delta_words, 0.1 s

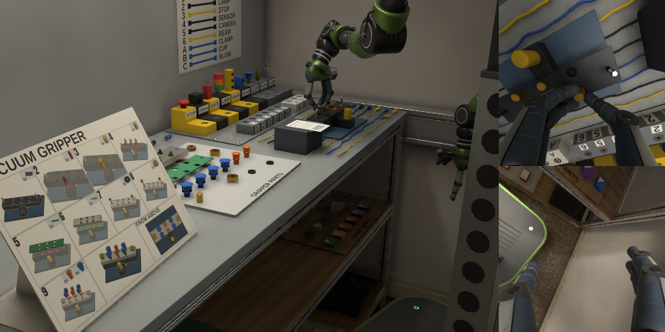R 668 719 1812, -14 87 48, -4 -49 87, 126, tips 0 -75 146, 12 74 147, -12 74 147. L 232 491 1894, 5 100 3, -86 6 -50, 5, tips 0 11 146, 12 -12 146, -12 -10 147. Base. Camera 1440, 0 35 94, 100 -1 0

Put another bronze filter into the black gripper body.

R right 0 tipaway 0t500500500i500500500m500500500 L left 1 down 2 tipaway 1 close 5t500495498i500506498m500504499 B500500500
